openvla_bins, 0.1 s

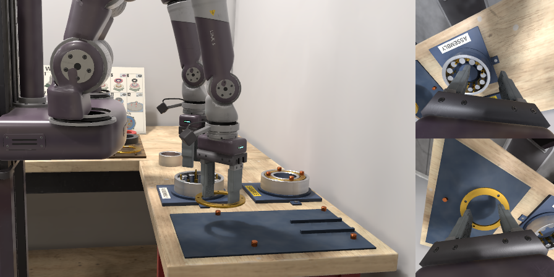R 27 116 1043, -2 98 19, -76 -14 64, 58. L -37 56 1311, -4 98 19, 36 -16 92, 64. Base. Camera 390, 4 -98 -19

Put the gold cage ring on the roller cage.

125 123 146 128 125 127 184 123 124 146 128 128 128 149 128 128 128
